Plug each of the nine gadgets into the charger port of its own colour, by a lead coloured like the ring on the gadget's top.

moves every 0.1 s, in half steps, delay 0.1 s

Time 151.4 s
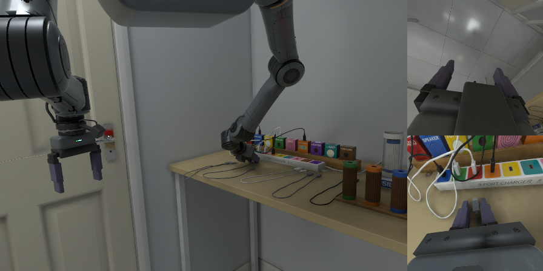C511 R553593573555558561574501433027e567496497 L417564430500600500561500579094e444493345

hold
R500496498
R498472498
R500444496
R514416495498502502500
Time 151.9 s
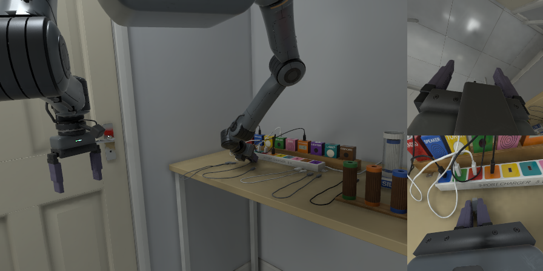C511 R552591572555558561574501433015e569495497 L417564430500600500561500579094e444493345

R525406492496506504500
R529426494493518512500
R524458496491530517500
R524474496488536521500
R526478496488542523500
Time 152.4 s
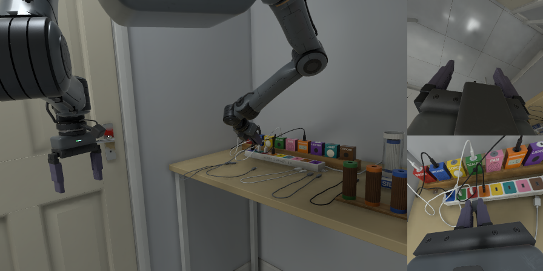C511 R557572571556565551565503424015e585490492 L417564430501600500561500579094e444493345

R532482496488546525500
R532488496492550527500
R532492496496550528500
R532494496498550528500
R530498496502550528500
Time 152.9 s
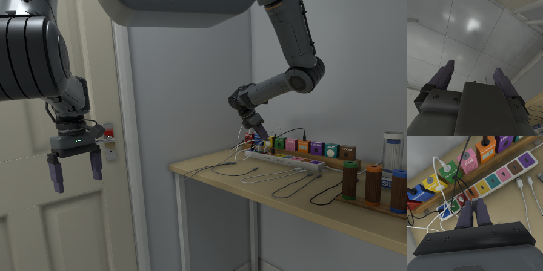C511 R565568570552583520526506404015e576502480 L417564430500600500561500579094e444493345

R528502496506550529500
R528504496510548531500
R526504498514544533500
R524508498517542535500
R520510498521540536500
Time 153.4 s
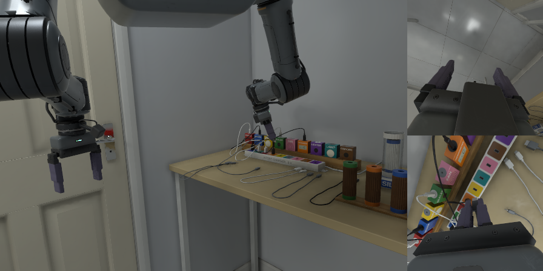C511 R573568569530595505478512403015e563509476 L417564430500600500561500579094e444493345

R520510498521536538500
R520512498523534540500
R520516500525532542500
R518518497525528542500
R516522495523526544500
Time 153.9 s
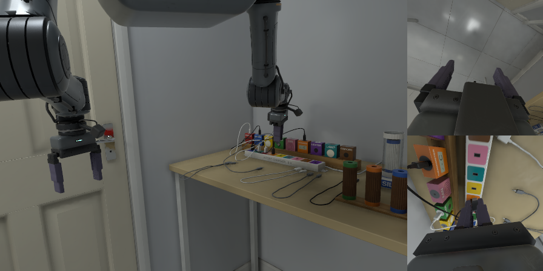C511 R578572568497598521441515420015e542512475 L417564430500600500561500579094e444493345

R516528495523524546500
R514532499521522544500
R512534501514516531500
R508532501509508519500
R504520498503504508500
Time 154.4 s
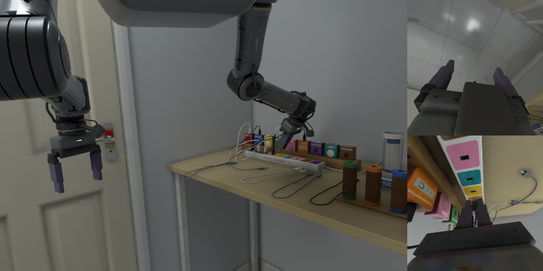C511 R582579568467584543423502436015e534505491 L417564430500600500561500579094e444493345

hold
hold
hold
hold
hold
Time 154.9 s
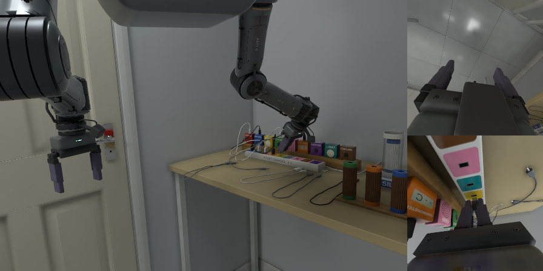C511 R582582568464582544422500437015e535504492 L417564430500600500561500579094e444493345

hold
hold
hold
hold
hold
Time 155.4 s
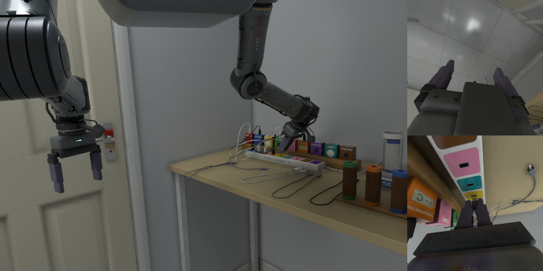C511 R582582568464582544422500437015e535504492 L417564430500600500561500579094e444493345

hold
R502504500
R502508500500500502500
R502508500
R500508500
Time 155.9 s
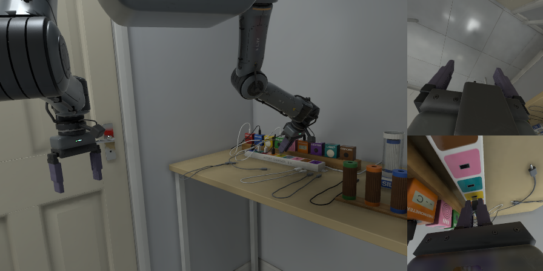C511 R582583568464582544422500437015e536504492 L417564430500600500561500579094e444493345

R498510498
R498510498
hold
R498506498
hold
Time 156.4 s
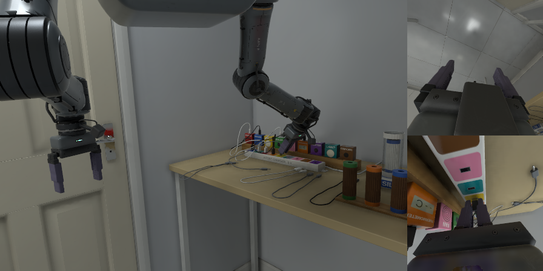C511 R583584568463582545422499437015e537504492 L417564430500600500561500579094e444493345

hold
R494512494
R493518491496500500500
R491522491
R491524489
R489524489
